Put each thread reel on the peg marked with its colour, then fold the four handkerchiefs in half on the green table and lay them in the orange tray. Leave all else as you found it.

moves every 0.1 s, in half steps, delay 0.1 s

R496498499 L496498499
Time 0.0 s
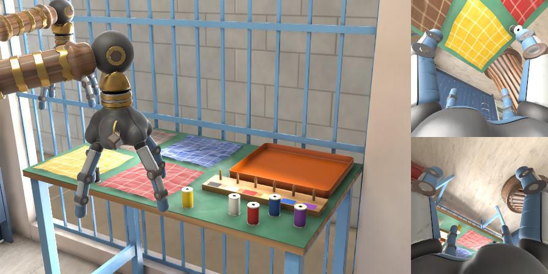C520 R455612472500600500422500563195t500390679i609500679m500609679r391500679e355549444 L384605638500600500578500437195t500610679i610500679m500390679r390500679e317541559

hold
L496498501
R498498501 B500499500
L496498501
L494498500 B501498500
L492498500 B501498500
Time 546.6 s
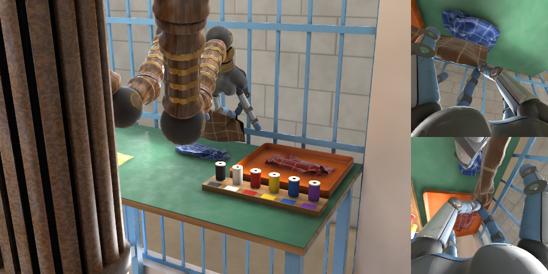C520 R524621636519593532582467546000t500490675i616500677m499509674r374500673e484592519 L484619661519593532418533454000t500509682i615500677m500491682r384500677e444588543

R525498477502500499500 L524498475502500499500
R533498470 L533498468
R543498461502500499500 L543498461502500499500
R548500456502500499500 L550498455e505498474
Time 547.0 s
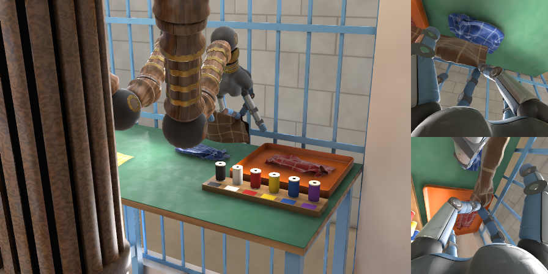C520 R530621631520592533582466546000t500490675i616500677m499509674r374500673e487594515 L489619656519592533418534454000t500509682i615500677m500491682r384500677e443589539

R550498455501500498500 L549498453501500498500e507498473
R552498455503500497500 L551498453e505500474
R551500453 L550498455502500499500e504500476
R549500453 L550498455504502499500e504498478
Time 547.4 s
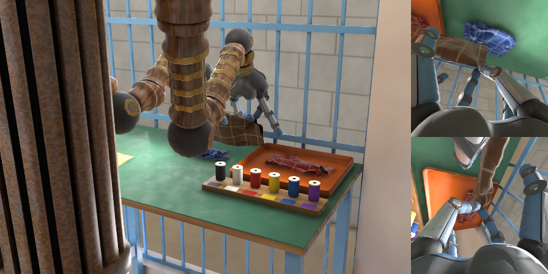C520 R541621621521592535582464545000t500490675i616500677m499509674r374500673e490598507 L501619646520592534418535455000t500509682i615500677m500491682r384500677e443589533

R550498455502500499500 L549500453e506496478
R550498455503500497500 L549500453501500498500e509494479
R550498455 L550498455
R550498455501502498500 L549498453501500498500
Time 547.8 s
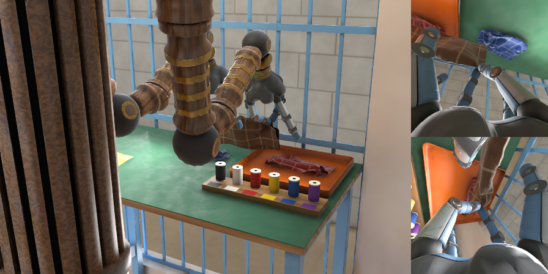C520 R553621611521591536581463545000t500490675i616500677m499509674r374500673e493599501 L513619636521591536418537456000t500509682i615500677m500491682r384500677e444589527

R548500456 L549498453
R549500453502500499500 L548498456501500498500
R550498455 L550498455e515490479
R548498456501500498500 L548498454504502499500e515490477
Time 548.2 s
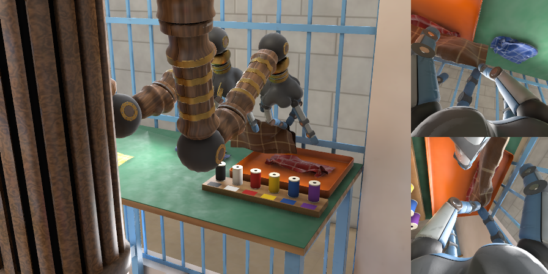C520 R565621602522590537581462544000t500490675i616500677m499509674r374500673e496601497 L525619626522590537419538456000t500509682i615500677m500491682r384500677e446587523

R542500457503502497500 L542500455
R533502460 L535500460501500498500
R526502460501500498500 L527502462
R519504462501500498500 L519506462501500498500
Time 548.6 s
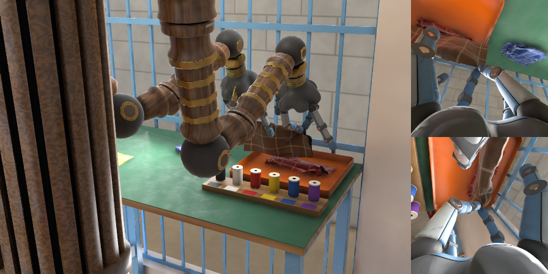C520 R574621592523589539581460543000t500490675i616500677m499509674r374500673e497602491 L534619617523589539419540457000t500509682i615500677m500491682r384500677e447587519

R511506466501500498500 L511506464
R506506467 L503506466503500497500
R503506466502500499500 L501508466
R503506466504500499500 L502508468
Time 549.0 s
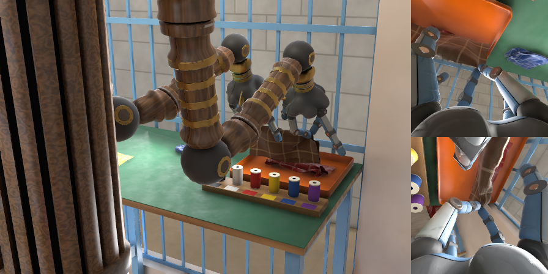C520 R577623585524588540581459543000t500490675i616500677m499509674r374500673e497603484 L537621609524588541420542458000t500509682i615500677m500491682r384500677e442589516

R502508470 L505506472
R502506477 L502506477502500499500
R500502484 L499504482
R499502488501500498500 L499502488e500498492
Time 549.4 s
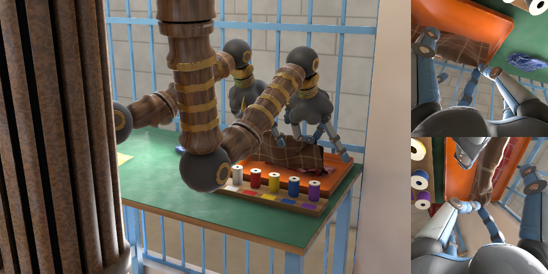C520 R578625579524588541580458542000t500490675i616500677m499509674r374500673e497604478 L538623603525588542420542458000t500509682i615500677m500491682r384500677e440590514

hold
R497498497500500500500
hold
R498498501
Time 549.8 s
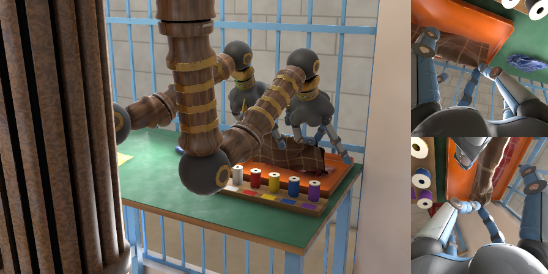C520 R579625578525587542580457542000t500490675i616500677m499509674r374500673e497604477 L538623602525588541420543458000t500509682i615500677m500491682r384500677e440590513

hold
hold
L496498499
R494496502 L494498500
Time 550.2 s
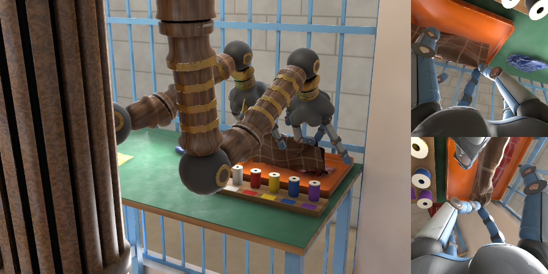C520 R579625578525588542580457542000t500490675i616500677m499509674r374500673e497604477 L538623602525588541420542458000t500509682i615500677m500491682r384500677e440590513

hold
hold
hold
hold
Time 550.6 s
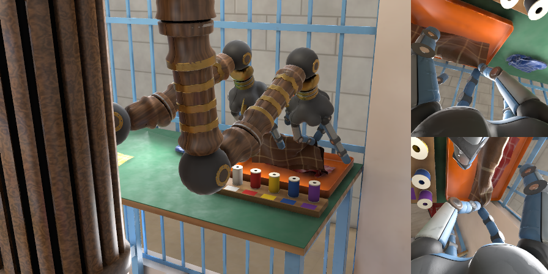C520 R578625578525588542580457542000t500490675i616500677m499509674r374500673e497604477 L538623602525588541420542458000t500509682i615500677m500491682r384500677e440590513

hold
hold
hold
hold
R495500497 L495500497
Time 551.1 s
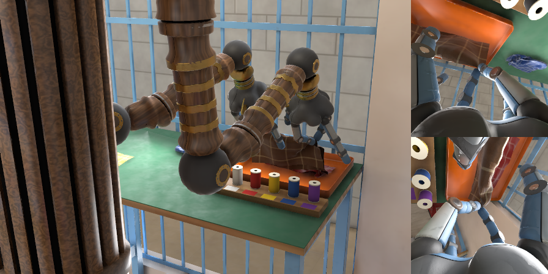C520 R578625578525588542580457542000t500490675i616500677m499509674r374500673e497604477 L538623602525588541420542458000t500509682i615500677m500491682r384500677e440590513

R492502494 L492502494502500499500
R489502491502500499500 L490504492
R489504489 L489504489
R486506487501500498500 L486506485501500498500
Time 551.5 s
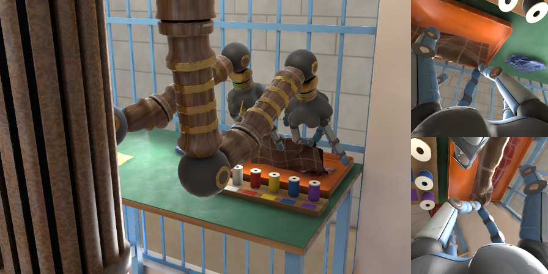C520 R577626576525587542580457541000t500490675i616500677m499509674r374500673e496604474 L537624600525587542420543458000t500509682i615500677m500491682r384500677e437591513

R484508486 L483508484
R483508484502500499500 L483510484502500499500
R483508484504500499500 L485510483502500499500
R486510485 L486510487
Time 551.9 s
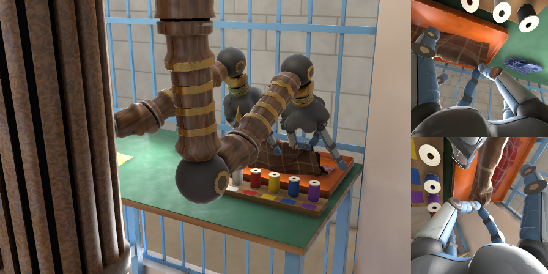C520 R574628573526586543580456541000t500490675i616500677m499509674r374500673e495605466 L534626597526586544420545459000t500509682i615500677m500491682r384500677e430595514

R489512489 L487512489
R492514492 L492514492
R495516495 L495516495
R498518501498500501500 L498518501
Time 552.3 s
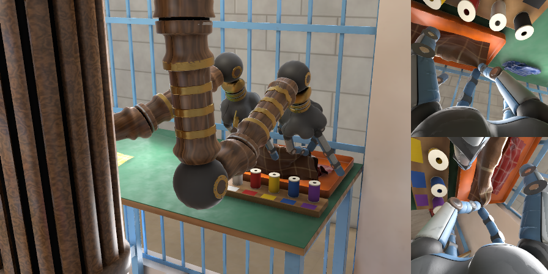C520 R572632571526586543580455541000t500490675i616500677m499509674r374500673e495605462 L532630595526586544420544459000t500509682i615500677m500491682r384500677e427596514

R501518504496500501500 L499520504496500501500
R502518508497500503500 L503518510
R505520511497500503500 L506518513497502503500e526490495
R506518515494500502500 L506518513495502504500
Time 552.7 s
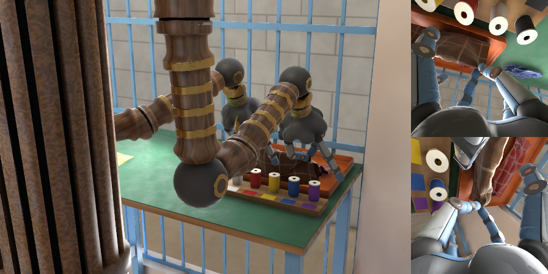C520 R573636573524588541581458542000t500490675i616500677m499509674r374500673e495605465 L533634597525588541420542458000t500509682i615500677m500491682r384500677e429595514

R508518514494500502500 L508518514493500504500
R509516516495500504500 L507518517495500504500
R507516517493500504500 L509516516494500502500
R507516517493500504500 L507516517494500502500
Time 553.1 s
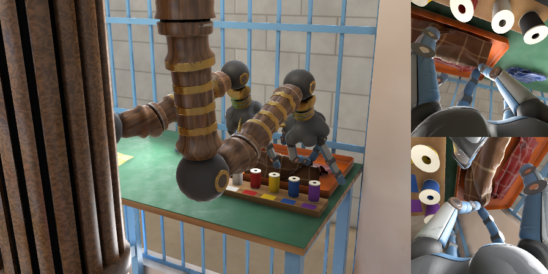C520 R576641577522590537582462544000t500490675i616500677m499509674r374500673e496605473 L536639601522590537418538456000t500509682i615500677m500491682r384500677e436592515

R509518516495500504500 L507516517495500504500
R509518516495500504500 L509518516495500504500
R507516517494500502500 L509518516495500504500
R507516517494500502500 L509518516495500504500
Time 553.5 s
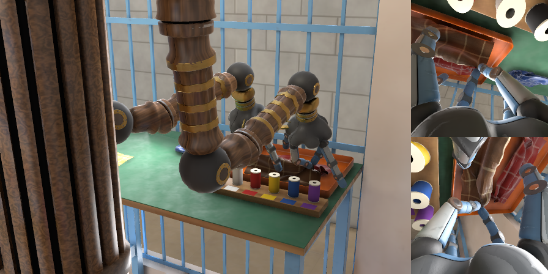C520 R578646580519592533582467546000t500490675i616500677m499509674r374500673e497604481 L538644605519593533417533455000t500509682i615500677m500491682r384500677e442589518

R509516516495500504500 L507518517495500504500
R509516516493500504500 L507516517494500502500
R507514517493500504500 L506514515492500502500
R506514515493500504500 L508512514493500504500
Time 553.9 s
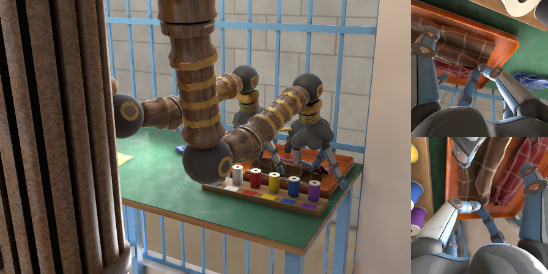C520 R580650584516595528583472547000t500490675i616500677m499509674r374500673e499602489 L540648608517595528417529453000t500509682i615500677m500491682r384500677e448586521

R508512514492500502500 L508512514495500504500
R508510514492502502500 L508512514493500504500
R506510515493502504500e504486546 L506510515493500504500
R506510515493500504500 L506508515493500504500
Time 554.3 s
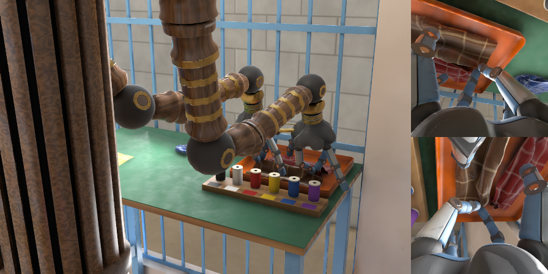C520 R582653587513597522585477548000t500490675i616500677m499509674r374500673e500600498 L542651612513597523416523452000t500509682i615500677m500491682r384500677e455581526

R506510515493500504500 L506510515493500504500
R508510514493500504500 L506510515493500504500
R506508515493500504500 L506510513493500504500
R508508514493500504500 L508510512493500504500
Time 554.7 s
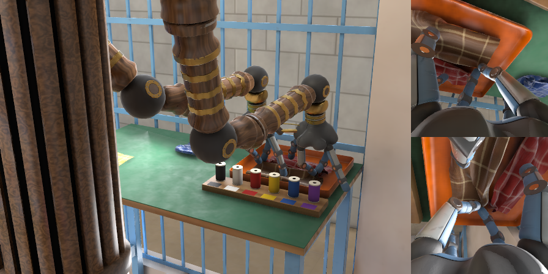C520 R585656591509598516585484550000t500490675i616500677m499509674r374500673e502597506 L544654615509598516415516450000t500509682i615500677m500491682r384500677e461577532

R506508513493500504500 L506510515493500504500
R505508511493500504500 L506506513492500502500
R505506509494500502500 L503506510494500502500
R502502508496500501500 L502504508
